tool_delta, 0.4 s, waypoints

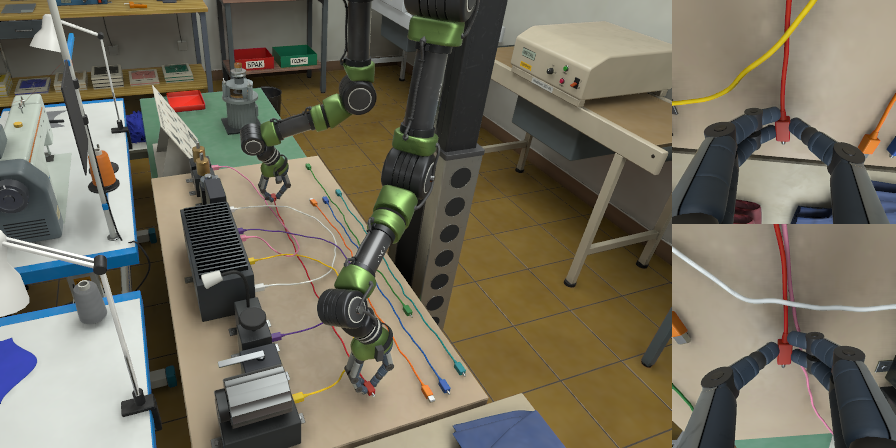R -171 925 1460, -5 100 7, -93 -2 -36, 9, tips 0 -13 145, 12 12 146, -12 14 147. L 107 926 716, 0 100 -9, 94 3 34, 9, tips 0 13 145, 12 -12 146, -12 -14 147. Base. Camera 1768, 2 58 82, 100 -4 0

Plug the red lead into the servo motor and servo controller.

R529506488497502486491t500514494i500491496m500486494 L498493494502502515491t500479490i500515494m500519492 B500500500
